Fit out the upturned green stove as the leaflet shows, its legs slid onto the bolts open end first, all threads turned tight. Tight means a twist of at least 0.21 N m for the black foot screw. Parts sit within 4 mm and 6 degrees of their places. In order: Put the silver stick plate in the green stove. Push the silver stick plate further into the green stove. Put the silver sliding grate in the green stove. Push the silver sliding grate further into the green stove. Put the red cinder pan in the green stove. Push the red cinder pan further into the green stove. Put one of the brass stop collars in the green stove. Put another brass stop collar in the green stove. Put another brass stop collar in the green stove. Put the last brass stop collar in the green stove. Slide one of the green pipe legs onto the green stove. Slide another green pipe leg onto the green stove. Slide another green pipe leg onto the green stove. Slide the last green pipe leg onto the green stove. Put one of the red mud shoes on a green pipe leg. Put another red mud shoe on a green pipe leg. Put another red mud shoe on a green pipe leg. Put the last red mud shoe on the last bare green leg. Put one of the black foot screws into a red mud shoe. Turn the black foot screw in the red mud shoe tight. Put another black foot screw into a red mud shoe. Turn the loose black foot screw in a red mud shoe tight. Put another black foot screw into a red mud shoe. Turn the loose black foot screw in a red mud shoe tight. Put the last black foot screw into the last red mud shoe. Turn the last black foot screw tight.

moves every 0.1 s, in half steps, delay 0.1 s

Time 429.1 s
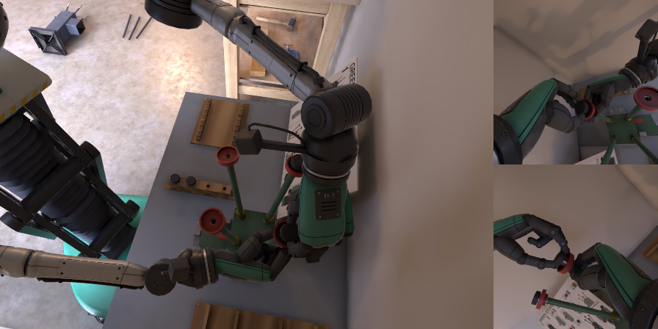C561 R522637292565496576575519437000t517548622i524553625m506545620r490543556l478542551e390617279 L524624288490598515492484598020t517469623i524432626m506436625r490459561l479460555e475576368

L486500496498528506500t500481494m500511495
L486500496498528506500t501480493i498515496r500500499
L486500496500528506500t501480493m500512495l500499499
L488500496500528506500t502479492i498516495m500513494
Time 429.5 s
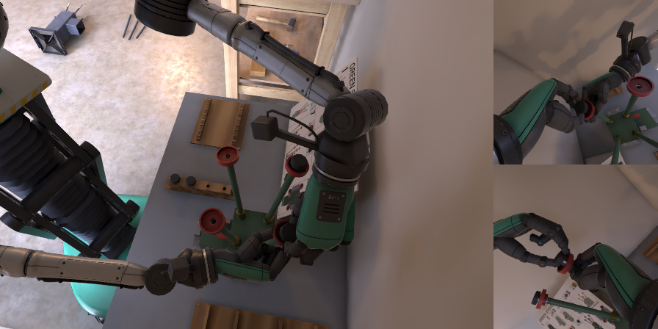C561 R522637292565496576575519437000t517548622i524553625m506545620r490543556l478542551e390617279 L524624288490598515512486598020t516469623i524432626m505436625r490459560l479460554e472573359

L486502498500524504500t502478492i498517495r499499499
L484500498500514504500t503477491m500514494e477470451
L484500500t503476490i498518494
L484500500504502502500t503475490m501514493r500500499l500500499
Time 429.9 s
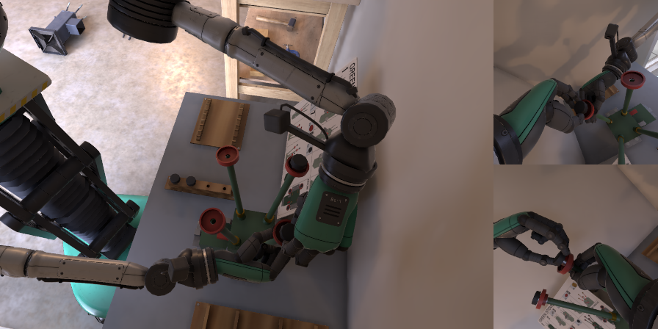C561 R522637292565495576575519437000t517548622i524553625m506545620r490543556l478542551e390616279 L524624288489598514523488597019t515468623i523432626m504436625r490458559l479459554e468567349

Lt504474490i498519494m501515493
Lt504473489
L486502498t505472488i498520493m501516492r500499499
L492496496500500500500
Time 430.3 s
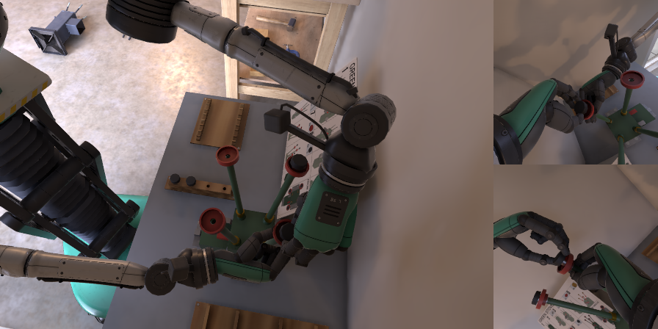C561 R522637292565495576575519437000t517548622i524553625m506545620r490543556l478542551e390616279 L524624287490598515523488597019t515468623i524432626m504436625r490458558l478459553e468567349

Lt505470487i497521493m501517492
L490496498t505469486l500500499
Lt504468485i497522492r500500499e502502504
L492496496500500500500i497523491m500517491
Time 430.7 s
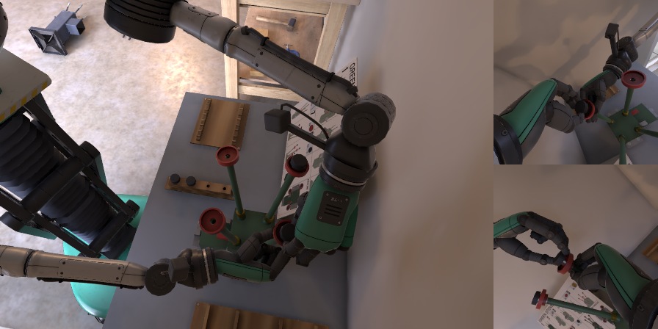C561 R522637292565495576575519437000t517548622i524553625m506545620r490543556l478542551e390616279 L524624287490599514523489597018t517468623i524432626m505437625r490458557l478459552e468567349

Lt504467484i497524491
Rt504533478i494478489 Lt504466483m500517491l501499499
Rt503532477i494479489 L492496496502500500500t504463482i496528490m500517492r500499499
Rt504532478 Lt505463481i495531488m500505499
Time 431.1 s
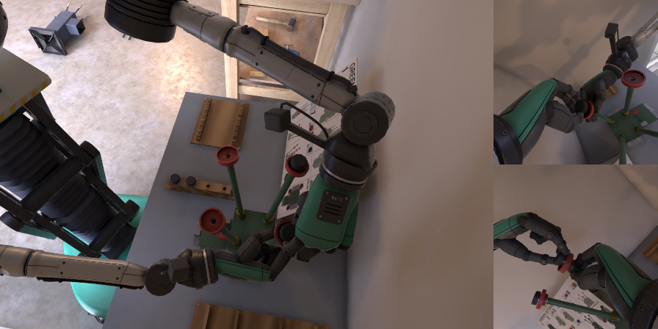C561 R522637292565495576575519437000t517549621i524554625m506546620r490543556l478542551e390616279 L524624288490599513522489597008t516466623i524430626m504454617r490457556l479458551e468567349

Rt504531478i495479490m498491494 L494496494t506463480i496532487m501502501
Lt508462480i492535486m501497504
Rt503530478 Lt511464481m500507497
Rm497492495
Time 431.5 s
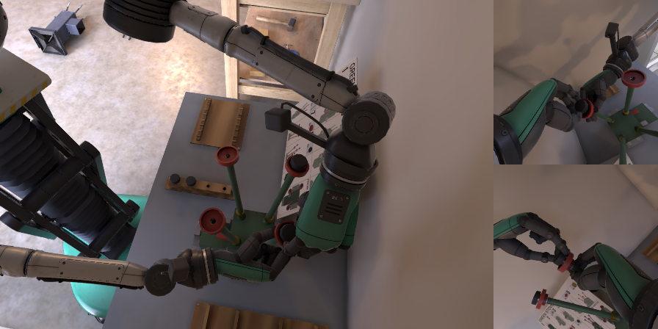C561 R522637292565496576575519437000t517548621i523555626m507546620r490543556l478542551e390616279 L525624288491599513522489597005t513463623i527431627m505454619r490457556l479458551e468567349

Rt502530478i497479490m496492495
Rt502529478i497480490 Lt511463480i491535486m499507496
hold
Rt502530479i498479490 L490498496t508473488i493525492m499505497e504506508
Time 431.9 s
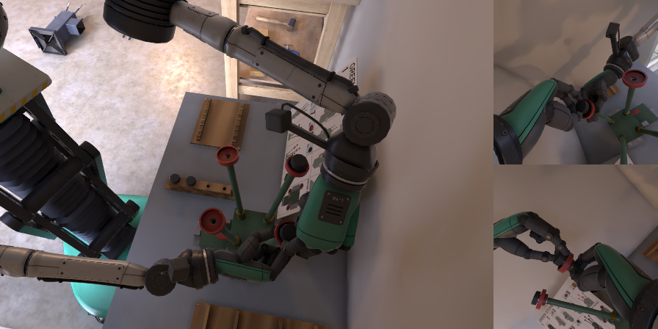C561 R522637292565496576575519437000t517547620i522554625m507545620r490543556l478542551e390616279 L525623288491599513522489597005t515465623i524431627m506457618r490457556l479458551e468567349

L486500496504496502500t501491497i501509498m500500499e513518524
Rt503531480i497479490m497493496 L482502497508490502500t498500500i504500500m500497501e517532544
Rt503532480i498478490m497492496 L482502499508476498500t498500499i503499499m500496501e528544569
R485502478 L482500499508464496500t499500499i502499499m501494502e524542581
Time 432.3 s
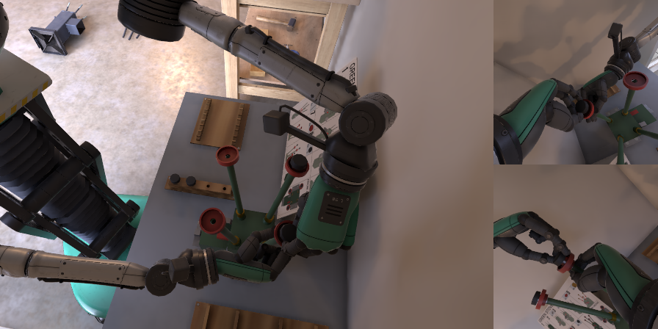C561 R522637292565496576575519437000t517547620i523554625m507545620r490543556l478542551e390616280 L524623288490598516509485598009t513467623i528429627m505457616r490457556l479458551e472572358

Rm497492495 L484500498506460494500t500500499i501498499m501494503
Rt503532479i496477488 L484500496506458494500t501505500i499496499m501486505r500501502l500501501
Rt503533479m498492494 L484500494506456494500t501510501i497495499m502474508r500502503l500502504
L484500492508438490500t502509501i496498499m502471509r500503505l500501503
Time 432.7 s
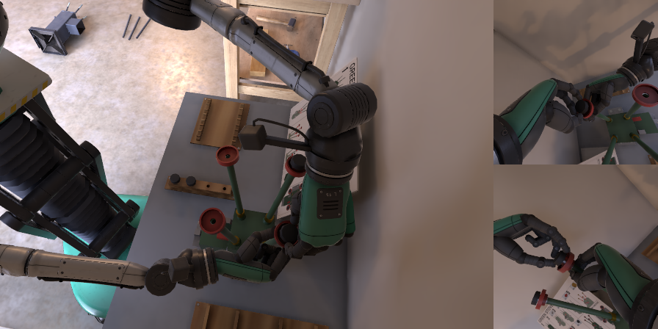C561 R522637292565496576575519437000t517548621i523554625m507545620r490543556l478542551e390616279 L524623289489598516481482597018t514472623i527426626m506451617r490458558l478459552e475577370

Rm498491494 L484500490512414486500t501505501i497502500m500466510r500501506l500501505
Ri495477489 L484504490514400486500i498505500m499473506r500501504
L492498492512396484500m499498501r500500504l500500503e500490488
L494498492511398482500t500499500m500510499e495486462
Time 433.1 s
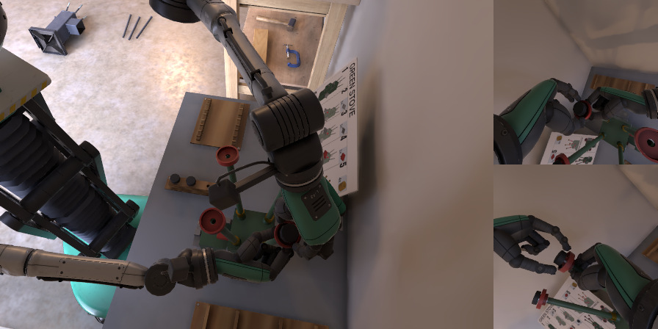C561 R522637292565495576575519437000t517549621i524554626m506545620r490543556l478542551e390616280 L522624288488598515416482552037t515477624i524429625m506420626r490460564l478460557e476577374

L494496494513398482500m501512499r500500502l500500502e486488438
L494496494515398482500i500501500m500507499
L494498494515400482500
L492498494512420486500l501501501
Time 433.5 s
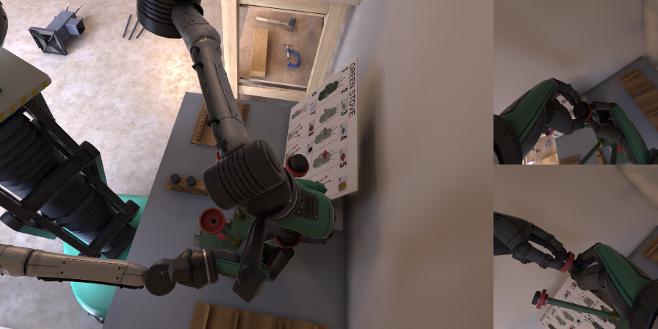C561 R522637292565495576575519437000t517549621i524554626m506545620r490543556l478542551e390616279 L522624288488598515401490488031t515476624i524430625m506430625r490460566l478460559e471575357

L492498494510444490500
L494498496508456492500
L494498496508458492500
L494500496506462494500
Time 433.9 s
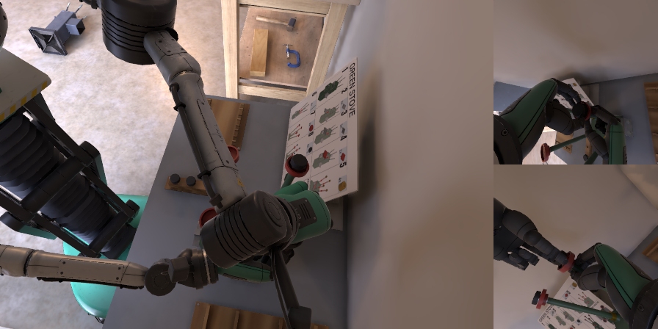C561 R522637292565495576575519437000t517549621i524554626m506545620r490543556l478542551e390616279 L522624288489598515413498451031t514476624i524430625m506430625r490460566l479461560e462572342

L492498496504476496500
hold
L494498496502500498500
hold
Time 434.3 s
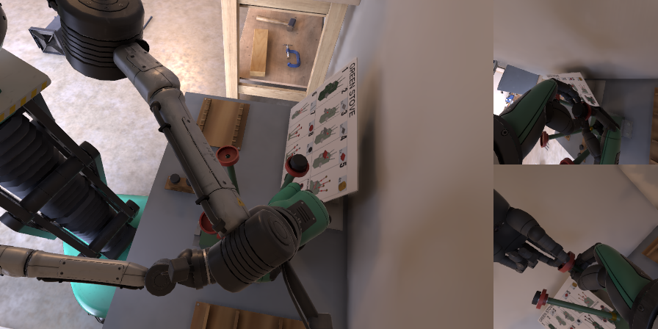C561 R522637292565495576575519437000t517549621i524554626m506545620r490543556l478542551e390616279 L522624288489598516418500442030t515476624i524430625m506430625r490460566l479461560e457570335

Lt500498500i500503500m500503500
Lt500496500i500505500m500505500
L496498494
L496498494500506500500t500501500i500506500m500501500
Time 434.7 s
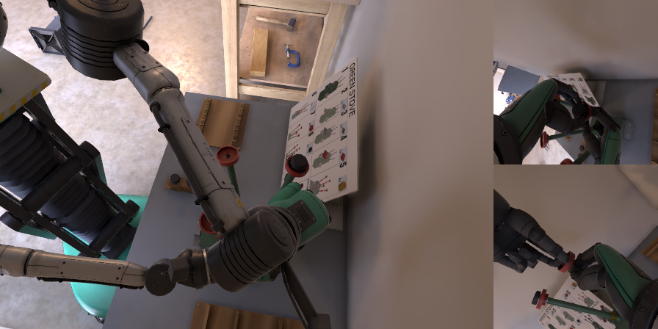C561 R522637292565495576575519437000t517549621i524554626m506545620r490543556l478542551e390616279 L522624288489598516418500443027t514476625i524433626m506432626r490460566l479461560e456569335

L494498494498518502500t501491498i499504499m500504498e543506547
L496498496494538506500t503475492i498511496m500513495r500500498l500500498
L496498498492554510500t505462484i497517493m499519491r500500497
L496496498492562510500t505458480i497520492m499522490l501500497
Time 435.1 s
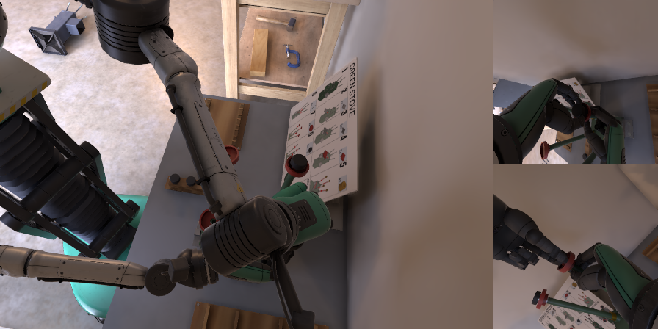C561 R522637292565495576575519437000t517549621i524554626m506545620r490543556l478542551e390616279 L522624288489598516406495466024t516474624i524436625m505433625r490460564l479461558e467572349

L496498496490574512500r500500497l501499497
L498498496488590516500t502459480m501519491r500500497
L498498496489600518500i498521492r500500497l500500498
L498498498487602518500t501459480r500500497l500500498
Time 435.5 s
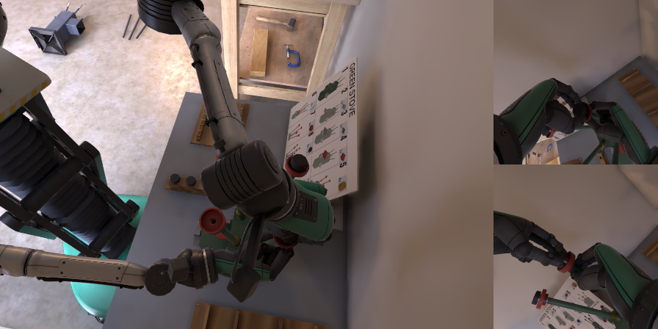C561 R522637292565495576575519437000t517549621i524554626m506545620r490543556l478542551e390616279 L522624288490598517405485529022t518473624i524436625m505435625r490460561l479460555e475574368

L496498496487604518500
L496498496489604518500i496520492r500499497l500499498
L496498496489602520500t499460481l500499498
L496500496489600518500t499462482
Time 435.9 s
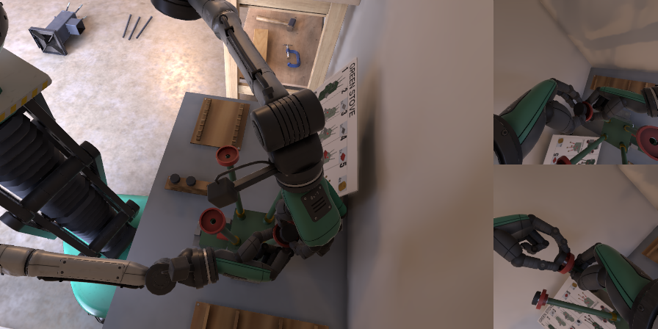C561 R522637293565495576575519437000t516548621i524553626m506545620r490543556l478542551e390616279 L523624288490598517454480587021t517471624i525433626m505435625r491459558l479460553e476577374

L492500494488578514500t499463483i496523491m501517492r499499499l500499499
L486498492494548510500t504470486m500514493l500499499
L484496494498532506500t510477490i496525492m500507498r499499499
Rt505533479 L484496496500528506500t511482493i497522494m500506499r500499499
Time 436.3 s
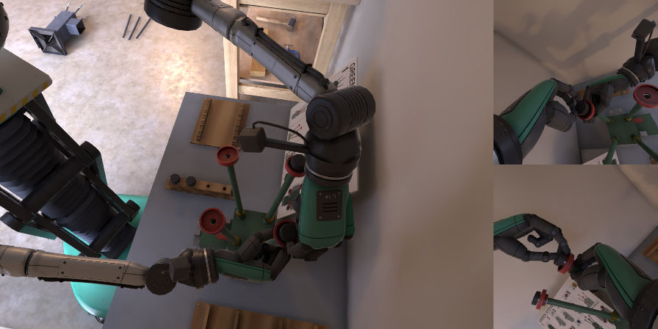C561 R522637293565495576575519437000t516548621i524553625m505544620r490543556l478542551e390617279 L524624288490598515495485599002t506457619i524433626m505446620r490458556l478458551e475576367

L484498496500526506500t511486495i497519494m500504499r500498499
L484498498500526506500t510491497i498516495m500501500
L484498498500526504500t510496500i497512497m500498502
L484500498500526504500t509500501i498511497m500496502
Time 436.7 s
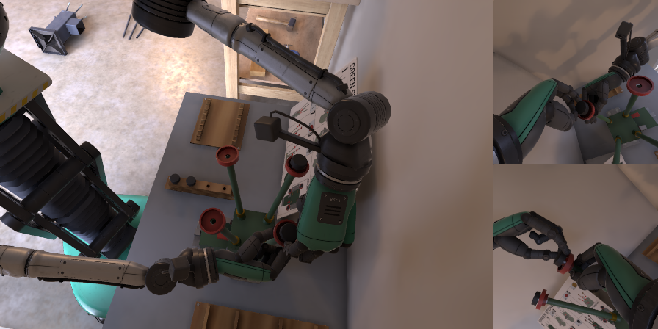C561 R522637293565495576575519437000t517548621i524553625m505544620r490543556l478542551e390617279 L524624287490598515514486598003t506459620i524433626m506447621r490457556l478458551e472572358

L482500501500522504500t509503502i499509498m500494503e470464431
Lt509504502i499508498r500500501e479476457
L482500501502504502500t509505502m501494502r500501502l501501501
Lt509505502i499507498m501495502r500501503l501501502
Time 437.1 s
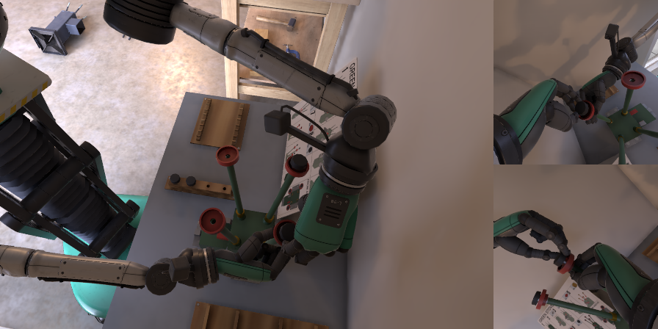C561 R522637292565495576575519437000t517548621i524553625m505544620r490543556l478542551e390616280 L523624287490598515523488597010t506463621i524434626m506441624r490457557l478459551e468567349

Lr500501503l501501503
L492494498500500498500t509498500i500507498m500501500
Lt506495500m500501500l500500501
L492496498r500500499l500500499
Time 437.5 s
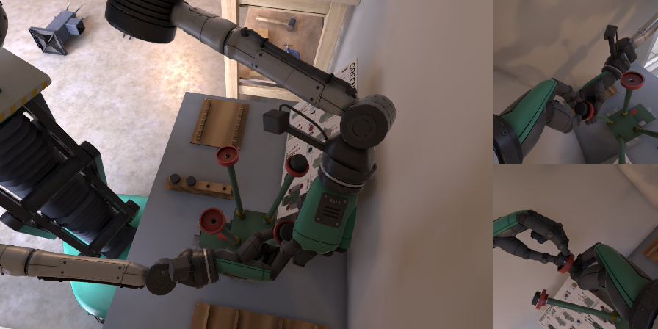C561 R522637292565495576575519437000t517548621i524553626m505544620r490543556l478542551e390616280 L523623287490598514523488597017t510468623i524433626m506439624r490458560l479460554e468568350

Lt503495500e496494492
L492496496
L492496496e500500500
Le504506508
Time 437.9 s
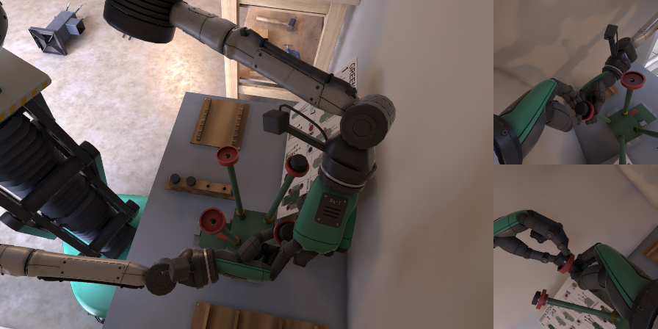C561 R522637292565495576575519437000t517549621i524554626m505545620r490543556l478542551e390616280 L524623287491599514523488597016t509468624i525433626m506439625r490458559l479460553e468567350

Ri494478489 L492496498500500500500
Rt504532479i495479490
Rt504531478i495479489
Rm498492495 L492496496
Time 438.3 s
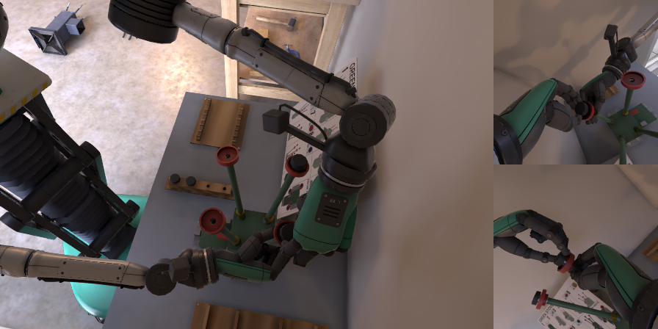C561 R522637292565495576575519437000t516549621i523554626m505545620r490543556l478542551e390616279 L523623287491599514523488597016t509468624i525433626m506439625r490458559l479460553e469568351

hold
Rt503530478
Rt502529478i497479490m497492495
Rm496493495 Li499506499
L492498498502498500500t501498499i500503499
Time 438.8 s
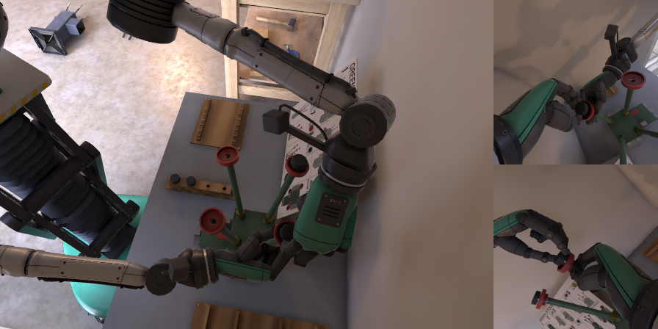C561 R522637292565495576575519437000t518548620i522554626m507545620r490543556l478542551e390616279 L524623287491599514523488597017t510468624i525433626m506439625r490458559l479460553e469568350

Rt502530480i497478490m497492496 L488500502504494502500t499500500i500501500
Ri497478489 L488502502506482500500t500501500i500499500m500499500
Rt503531480i496478489 L490500502508466496500t501502500i500499500m500498500
Ri496477489m498492495 L492500502508454494500t502503500i500498500m500497500
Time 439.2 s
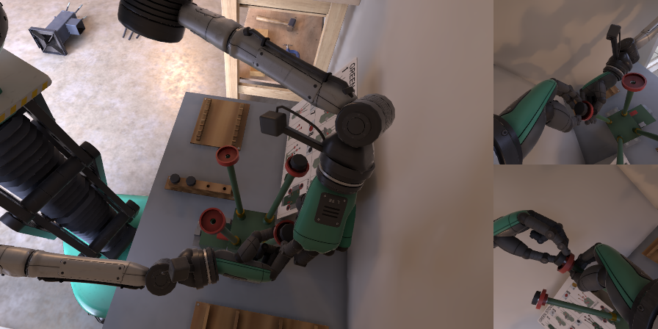C561 R522637292565495576575519437000t518548620i522554626m507544620r490543556l478542551e390616279 L523624287490598516514486598019t508469624i525432626m506438625r490458559l479460553e473575360

Rt503532480 L492498500506450494500t501503500i500497500m500497500
L492498498506448492500t502506500i499496499m500494500r500500502l500500502
L494496496510430488500t504505501m500494500r500502503l500501504
Rt504532480 L494496494512410484500i499501499m500496500r500503504
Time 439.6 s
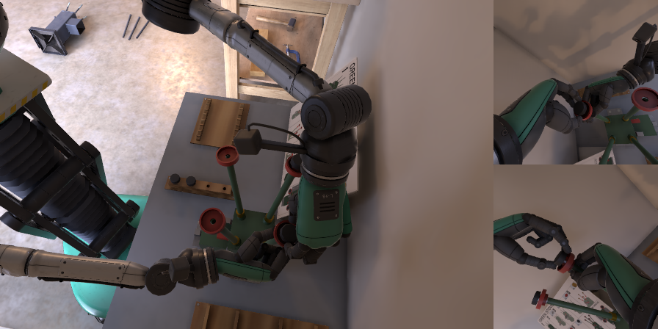C561 R522637293565495576575519437000t517549621i525554626m506545620r490543556l478542551e390616279 L522624288489598516474481595029t510474624i524428626m506432625r490458560l478460554e475579372

L492496494512400484500t503501501r500502503l500500503
Rm499491494 L492496494512398484500t502500500m500501500r500500502l500500502e500490486
L494496492513398482500i500501500r500500502e495482458
L494496492513398482500i500501500r500500502l501500501
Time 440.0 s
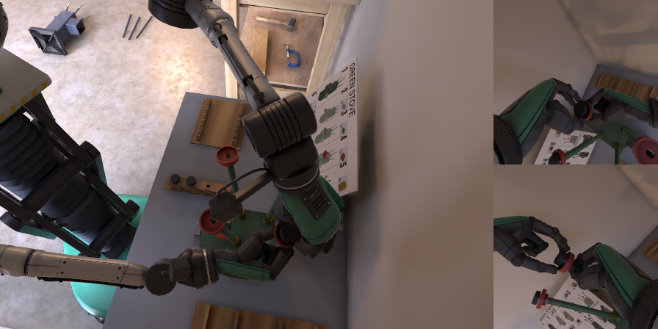C561 R522637293565495576575519437000t517549621i525554626m505545620r490543556l478542551e390616279 L522624288488598515411483542031t514476625i524429625m506430625r490460564l478461558e475578370

L492498492514398484500r500500502l501500501
L492498494514402484500
L492498494514422486500t501499500r500499501
L492496494510446490500
